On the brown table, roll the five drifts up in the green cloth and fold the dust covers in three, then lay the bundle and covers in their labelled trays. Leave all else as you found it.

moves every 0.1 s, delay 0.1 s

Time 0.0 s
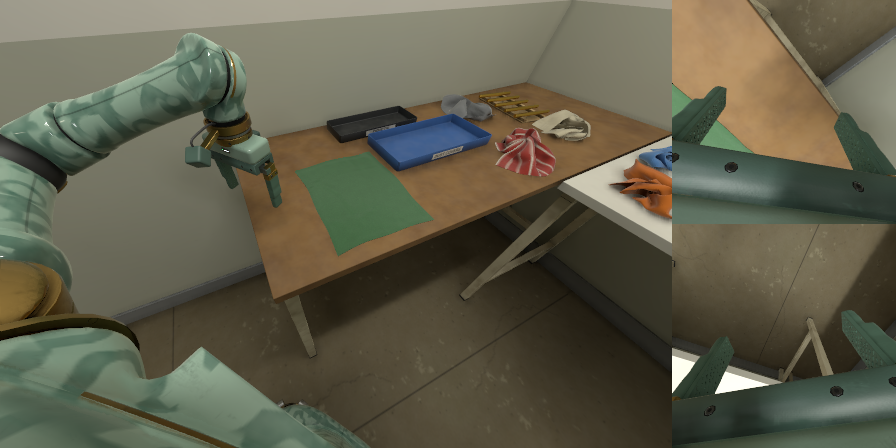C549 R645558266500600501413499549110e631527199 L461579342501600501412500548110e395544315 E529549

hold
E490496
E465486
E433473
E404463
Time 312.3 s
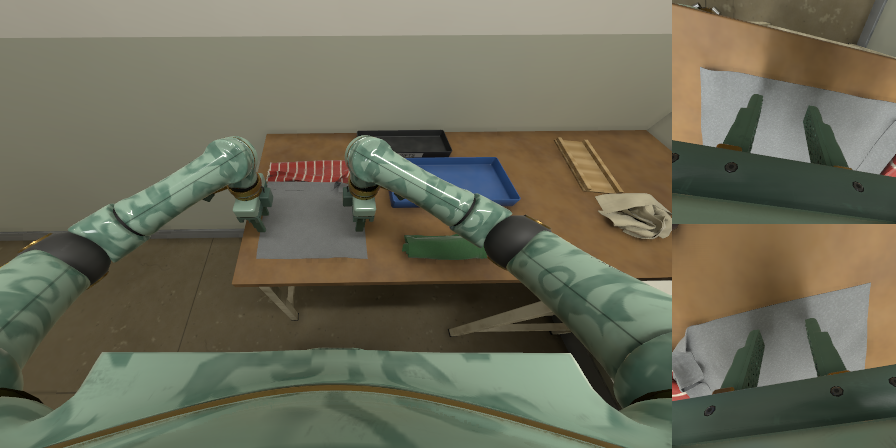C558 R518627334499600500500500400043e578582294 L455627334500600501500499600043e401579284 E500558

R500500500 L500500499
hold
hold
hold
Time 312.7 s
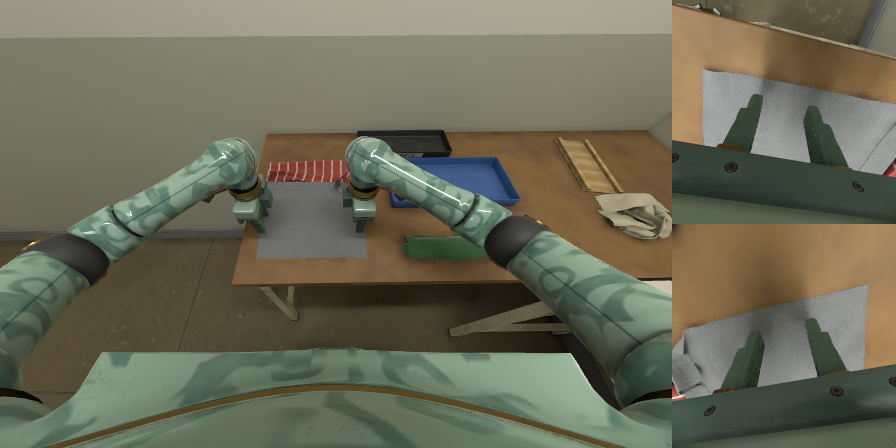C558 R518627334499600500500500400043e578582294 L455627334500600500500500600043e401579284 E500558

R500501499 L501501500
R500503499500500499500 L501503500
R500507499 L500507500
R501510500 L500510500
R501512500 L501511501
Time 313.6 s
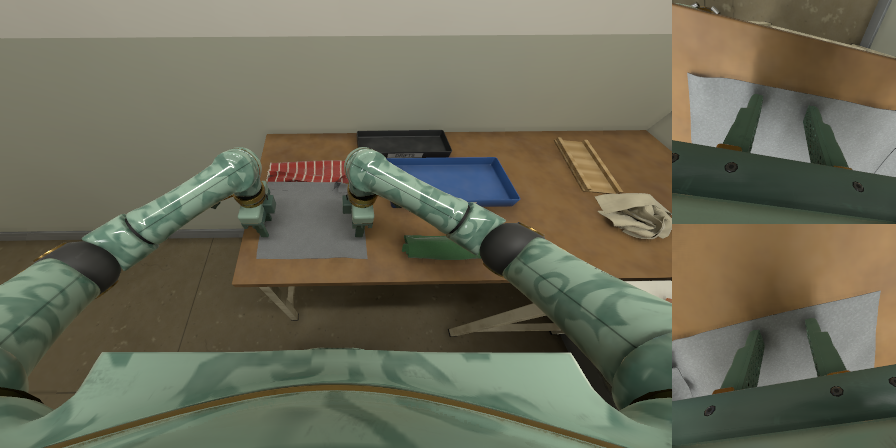C558 R518634334500600500500500400043e577585292 L455634334500600500500500600043e404583282 E500558

hold
R500500500
hold
hold
R500501499 L500501499
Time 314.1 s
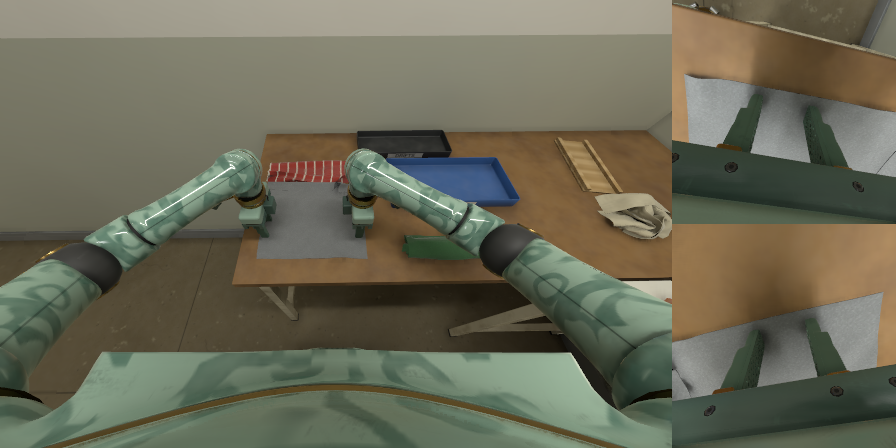C558 R518634334500600500500500400043e577585292 L455635334500600500500500600043e404583282 E500558

R500502499 L500502499
R500503499 L500503500
R500504499 L500504500
hold
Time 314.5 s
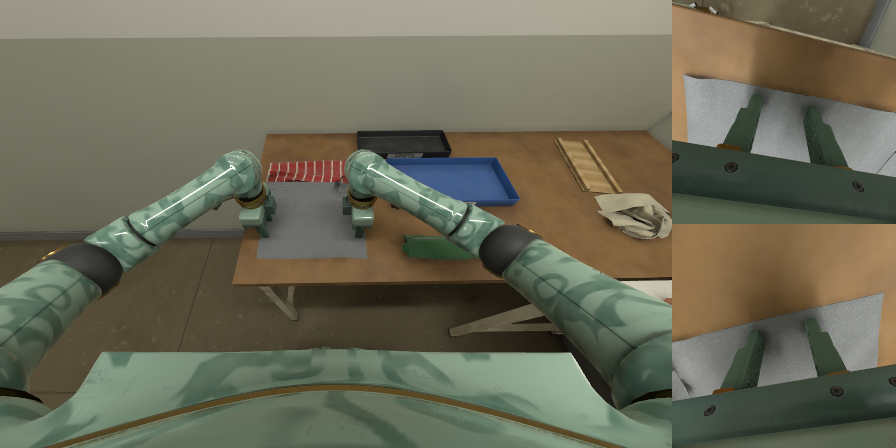C558 R518635334500600500500500400043e576586292 L455635335500600501500499600043e404583282 E500558

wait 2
L500503499500500500500
hold
R500503499499500500493 L500504499500500500493
R500503498
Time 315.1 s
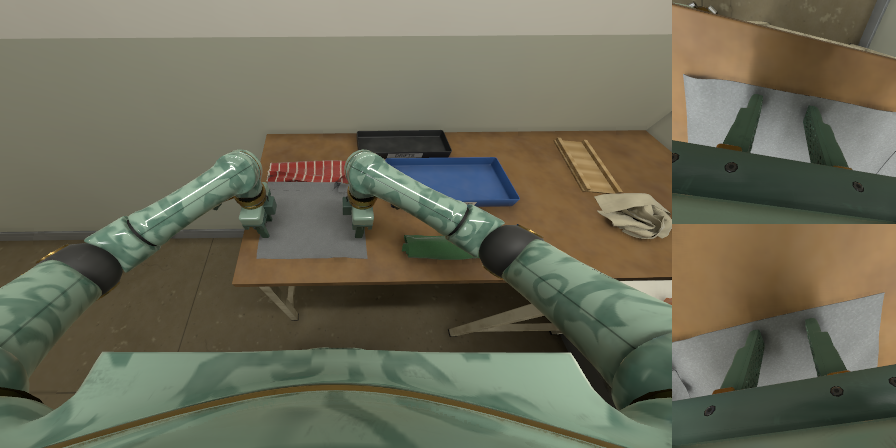C558 R518635334500600500500500400042e577586292 L455635335500600501500499600043e404583282 E500558

R500503498499500499492 L500503498500500500490
R500504498 L500503497
R500504497499500500493 L500503497499500500490
L500504497
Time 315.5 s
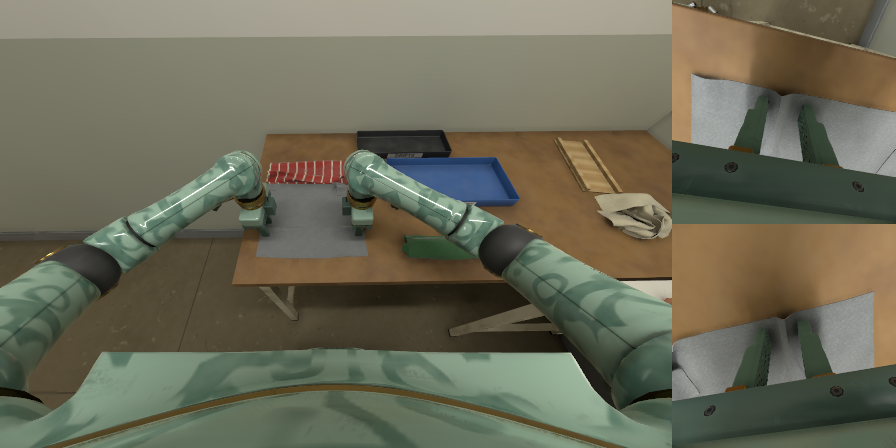C558 R518635334501600500500500400021e576586292 L455635334500600501500499600021e404584282 E500558

R501503497499500500493 L500504498500500500493
hold
R500504497500500500494 L499503497500500500494
R500504497
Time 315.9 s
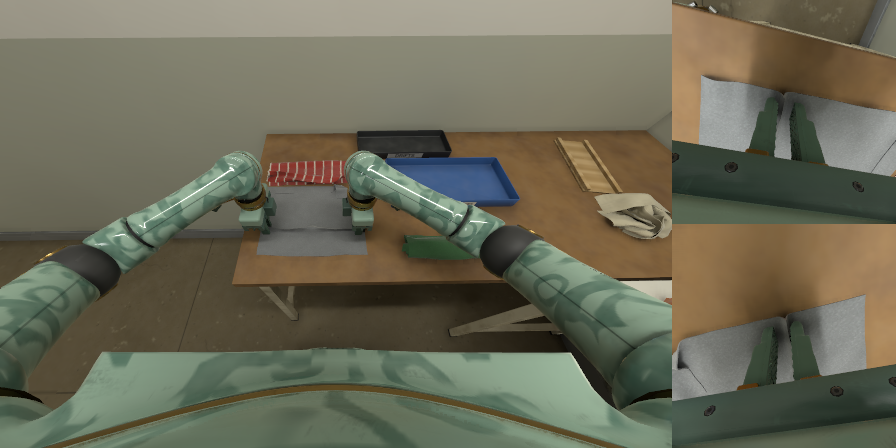C558 R518635333500600500500500400008e577586292 L455635333500600501500499600007e403584282 E500558

R501504497499500500495 L500504498499500500495
R501503497 L500504497
R501504498
hold
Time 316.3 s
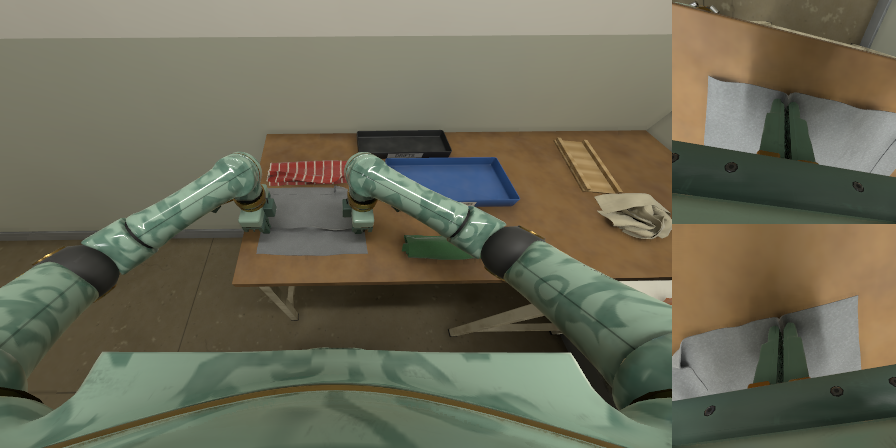C558 R518635332500600500500500400002e577586291 L455635333500600501499499600002e403584281 E500558

L499503498
hold
R501503498
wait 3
R500500500 L500500499
R500495500 L500495499
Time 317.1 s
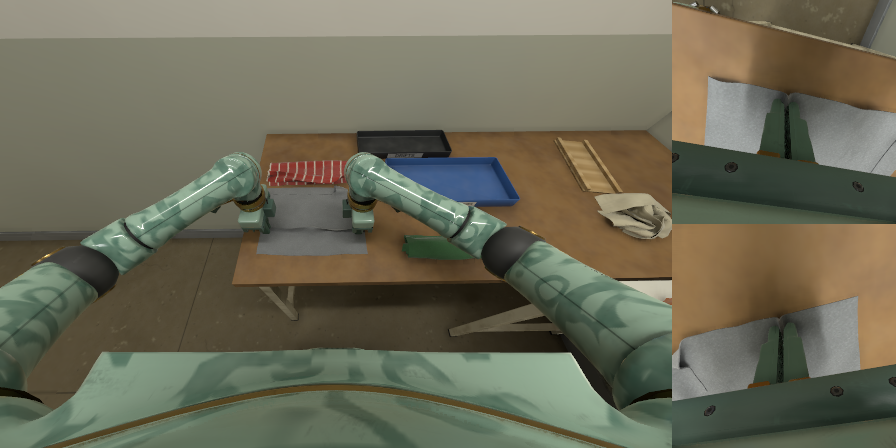C558 R518635332500600500500500400002e577586291 L455635333500600501499499600002e403583281 E500558

R501485501 L499485500
R501476503 L499476501
R500469504501500499500 L500469502501501501500
R499465504503500499500 L500465503502501501500
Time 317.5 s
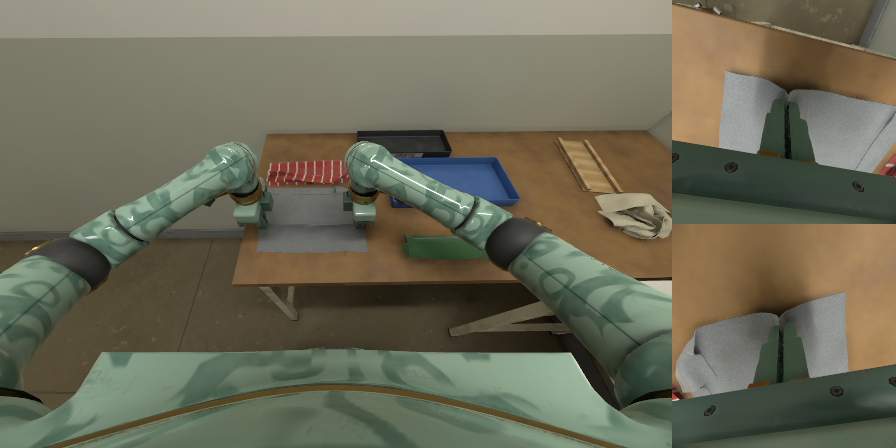C558 R518627333500600500500500400002e578583294 L455627333500600501500499600002e401580283 E500558

R499464504504500500500 L499464503503500500500
R500464503504500500500 L499464503504500500500
R500463504504500500500e504479511 L500463504504500500500
R499463504504500500500e503479511 L500463504504500500500
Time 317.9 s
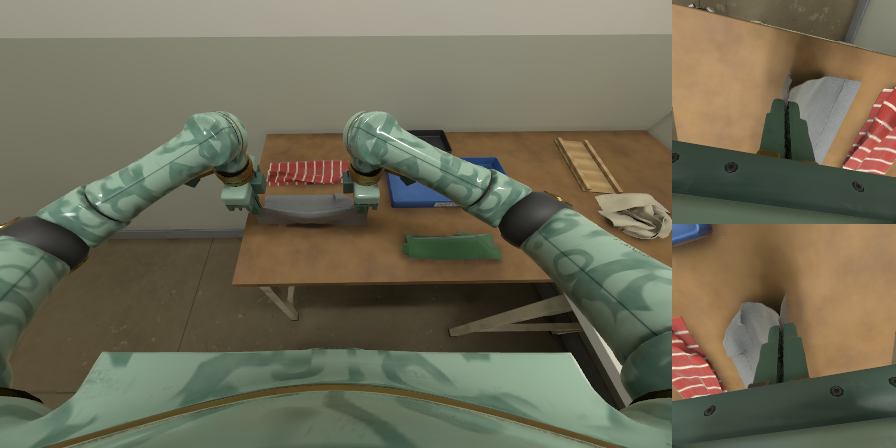C558 R518611334501600507500507400002e581574300 L455611334499600507500493600002e398572287 E500558

R499464504505500500500 L500464503505500500500
R499464504505500500500 L499464503505500500500e496481507
R500463504504500500500 L499463504504500500500e497480507
R500464504504500500500 L500464504504500500500
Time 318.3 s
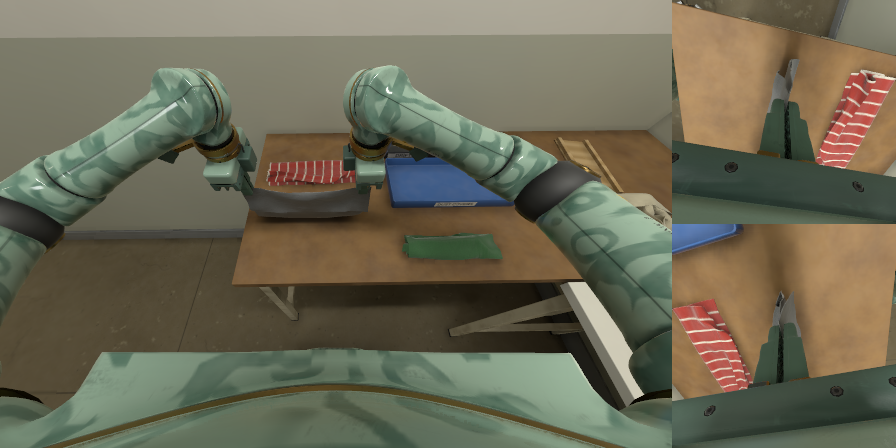C558 R518594336501599514500514401002e582563304 L455594336500599514500486599002e396562291 E500558

R499468504504500500500 L500469503504500500500
R499473503504500500500 L500474502504500500500
R500481502 L500481501
R500489501501500500500 L500489501501500500500
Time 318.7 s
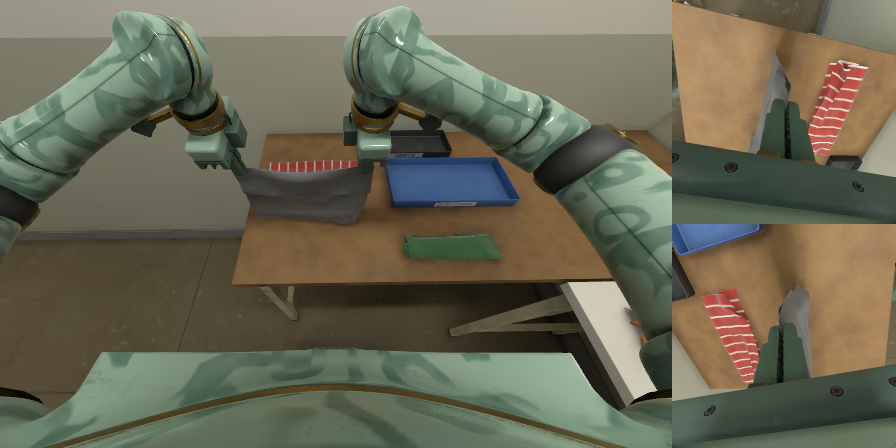C558 R518581338501598519500519402002e583551308 L454581337500598520500480598002e394553293 E500558

R500495500 L500495501
hold
hold
L500500499
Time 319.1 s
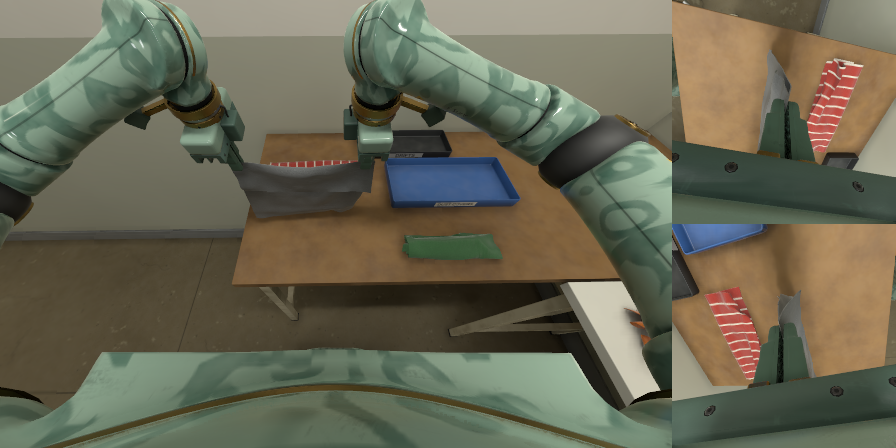C558 R518579338501598520500520402002e583548308 L454579337500598520500480598002e394551294 E500558

hold
hold
hold
hold
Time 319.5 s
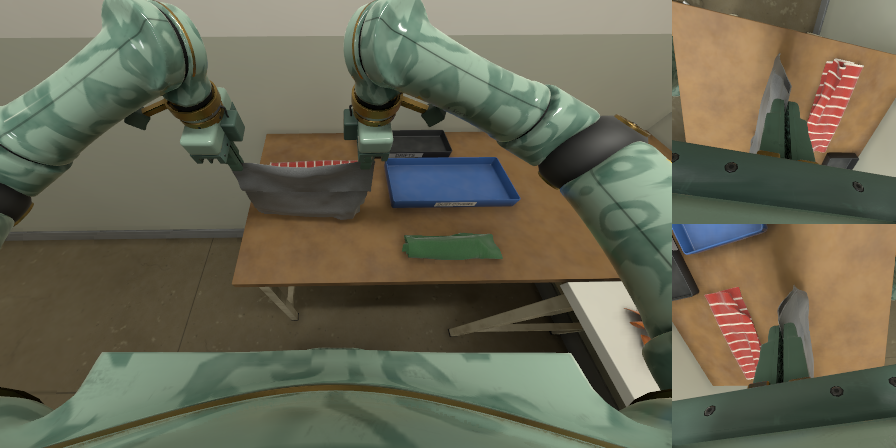C558 R518579338501598520500520402002e583548308 L454580337500598520500480598002e394551294 E500558

hold
hold
hold
hold
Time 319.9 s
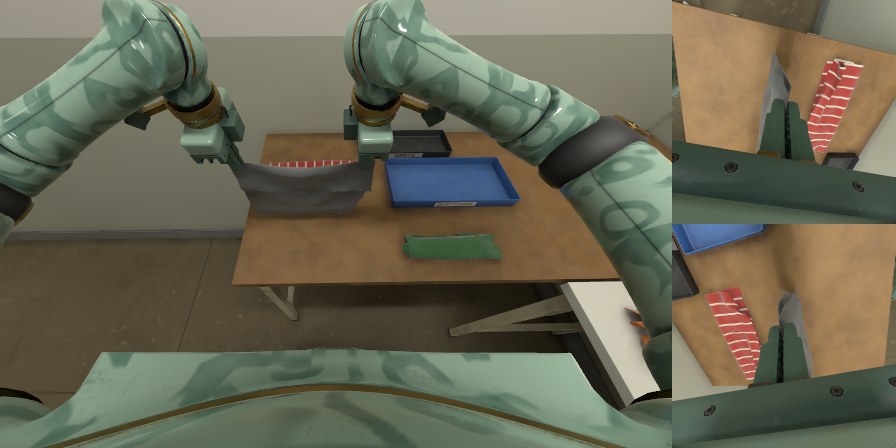C558 R518579338501598520500520402002e583548308 L454580337500598520500480598002e394551294 E500558

hold
hold
hold
hold
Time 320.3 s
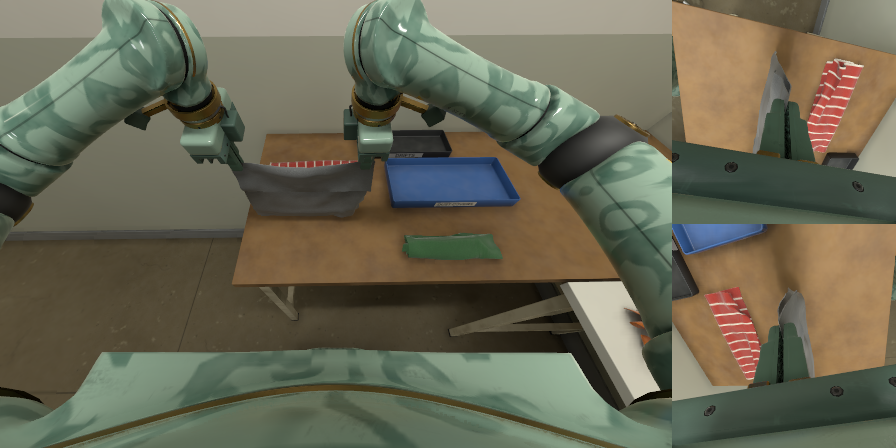C558 R518579338501598520500520402002e583548308 L454580337500598520500480598002e394551294 E500558

hold
hold
hold
R500502501501500500500 L500501501501500500500
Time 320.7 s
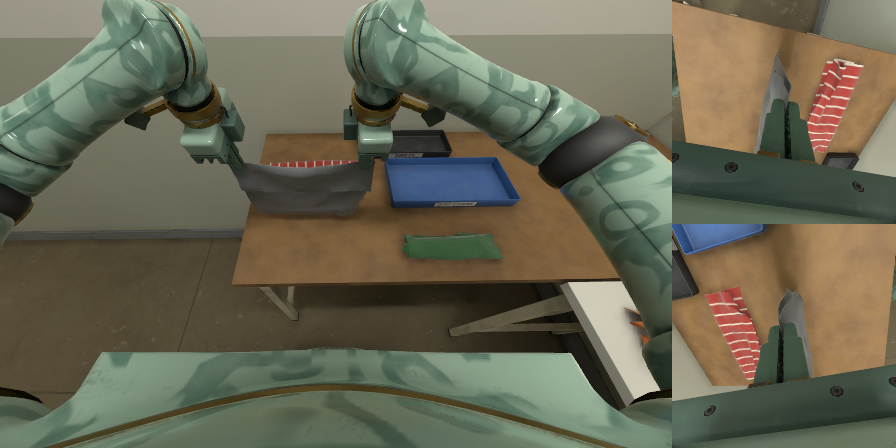C558 R518579338501598520500520402002e583548308 L454580337500598520500480598002e394551294 E500558

R500504502502500500500 L499504502502500500500
R501508504503500500500e499514497 L499508504503500500500
R501511506504500501500 L498511506503500500500
R501514509504500501500 L498514509503499500500
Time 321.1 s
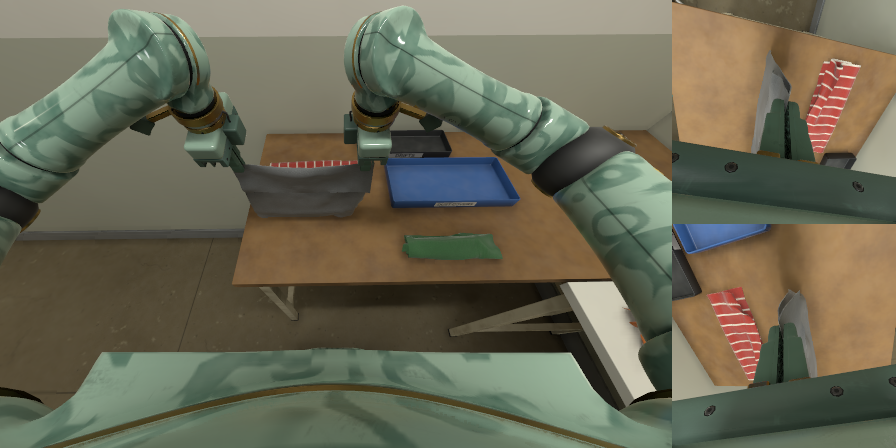C558 R518582339500597523500523403002e583552308 L454582339500597523500477597002e394553293 E500558

R501516512504500500500 L498516512504499500500e505521496
R500515514504500500500 L499516514504500500500
R500515514503500500500 L499515515503500500500
R500514515503500500500 L499513515503500500500
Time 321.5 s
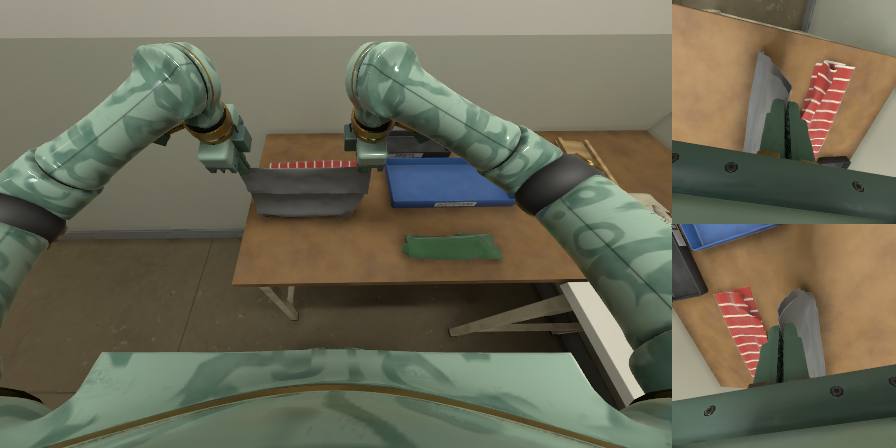C558 R518589345500596528500528404002e581560305 L453590345500596527499473596002e396561292 E500558

R500514515503500500500 L500513515503500500500
R500513515503500500500 L500514516503500500500
R500513516503500500500e491515495 L500514516503500500500
R500513516 L500513515503500500500
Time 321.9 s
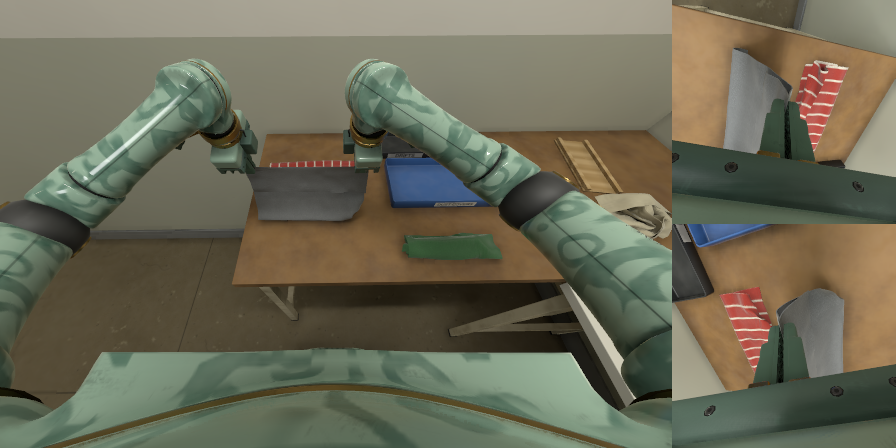C558 R518595352500595531500531405002e578567303 L453596352500595530499470595002e400567291 E500558

R500513516503500500500 L500513515503500500500
R500513516 L500513516503500500500
R500513515503500500500 L500513516
R500513515 L500513516502500500500
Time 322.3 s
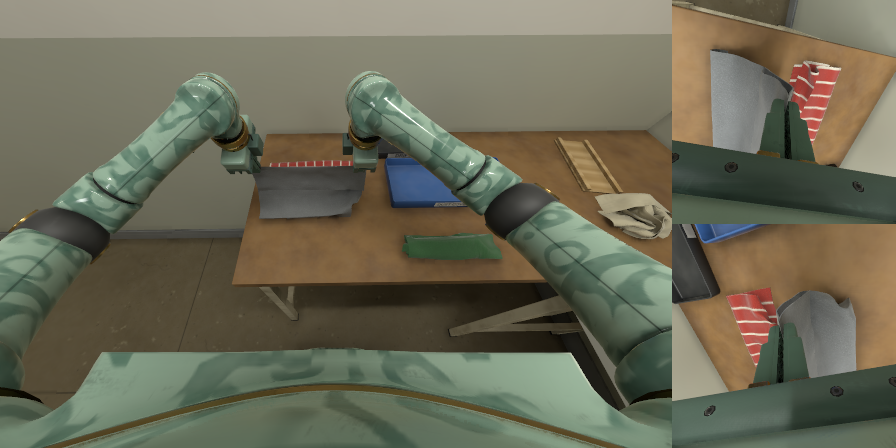C558 R518602360500594534500534406002e575571302 L453602359500594534499466594002e404572291 E500558

R500513516502500500500 L500513516
R500512516 L500512516502500500500
R500512516502500500500 L499512516
R500512516 L500512516502500500500
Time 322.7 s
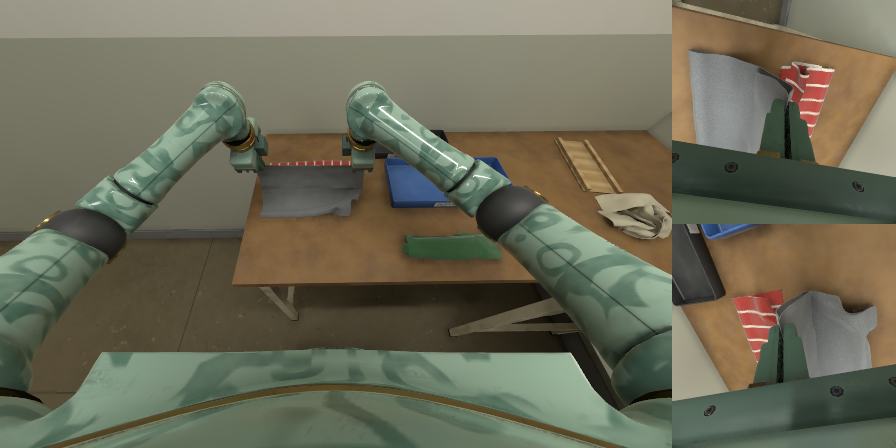C558 R518608367500593536500536407002e572573302 L453608367500594535499465594002e408574292 E500558

R501512516 L500512515
R500510515502500500500 L500511514502500500500
R500508512 L499509512
R501505508 L500506508
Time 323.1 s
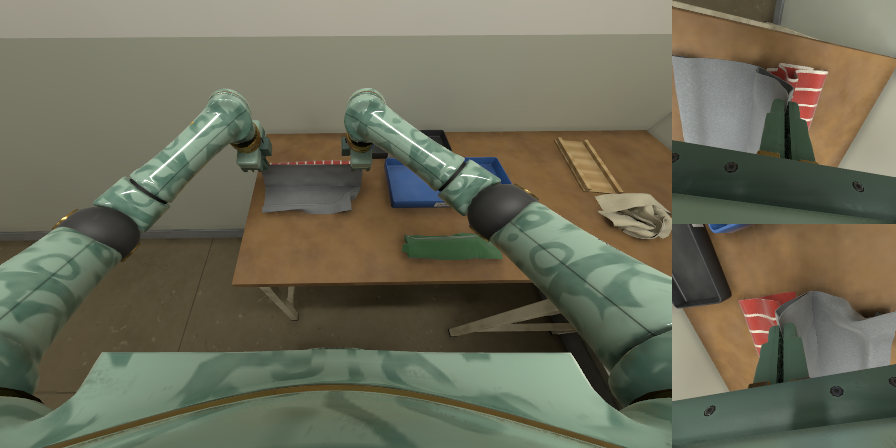C558 R518613374500593538500538407002e568572302 L453614373500593537499463593002e412575294 E500558

R500503504 L500503504
R500501501 L500501501501500501500
L500499500
hold
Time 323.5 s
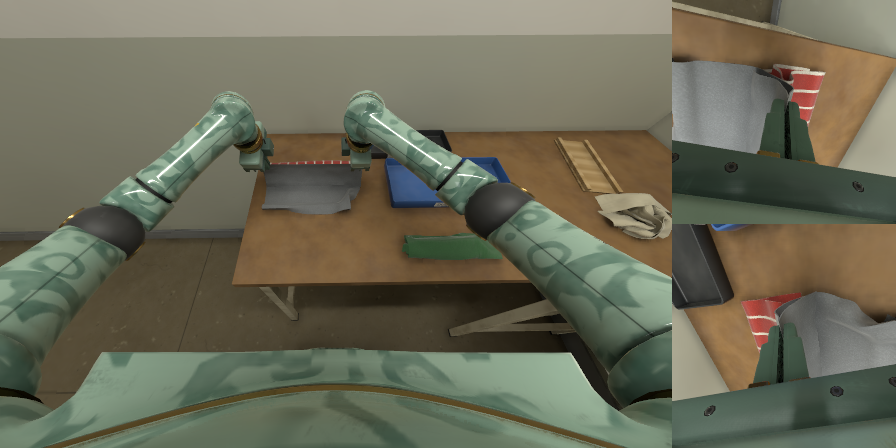C558 R518615376500592538500538408002e567572302 L453615375500593538500462593002e414576294 E500558

hold
hold
R500496497 L500496497
R500491494 L500491493499500500500
R500483488499500500500 L499483488
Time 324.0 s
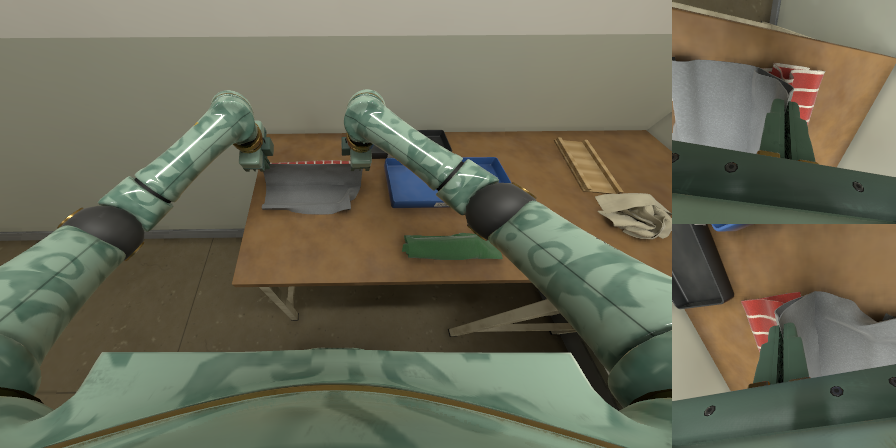C558 R518613375500592538500538408002e567572302 L453614375500593538500462593002e413575294 E500558

R500476483497500500500 L500476483498500500500
R500470479497500500500 L500470478497500500500
R500466476497500500500 L500466476497500500500
R501465474496500500500 L500464474496500500500
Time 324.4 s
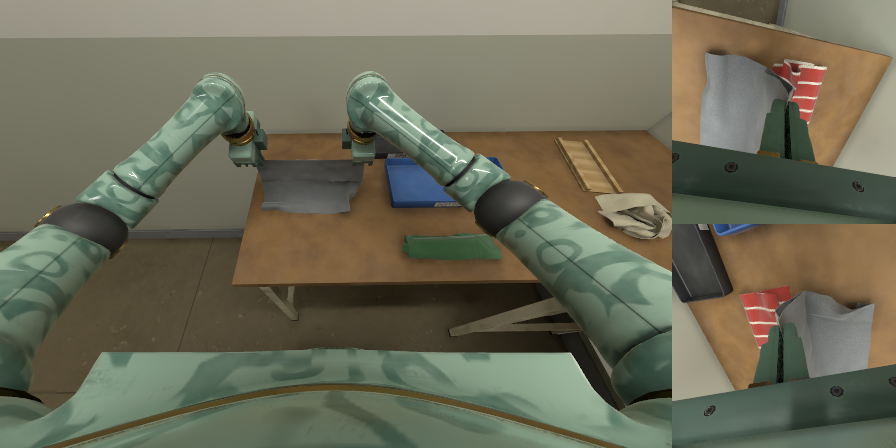C558 R518602367500594535500535406002e570571303 L453603367500594535499465594002e409573294 E500558

R500465473496500500500 L500465473496500500500
R500466472497500500500 L500467472496500500500
R501468470497500500500 L500468470496500500500
R500469468496500500500 L501469467497500500500
